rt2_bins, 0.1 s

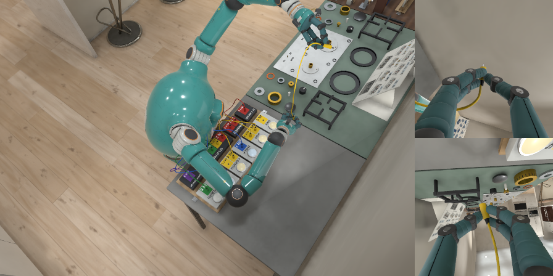R 536 -16 134, 38 79 -48, -89 46 6, 4, tips 0 -10 145, 12 12 147, -12 10 146. L 593 11 606, 60 -77 -21, 19 -12 97, 0, tips 0 8 145, 12 -3 145, -12 -12 146. Base. Camera 384 -852 1475, -17 46 -87, 98 11 -13

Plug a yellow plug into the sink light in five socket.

0 116 119 129 122 129 140 255 128 128 128 128 128 128 128 128 128 119 134 109 127 144 126 255 128 128 128 128 129 128 128 128 128 128 128 128
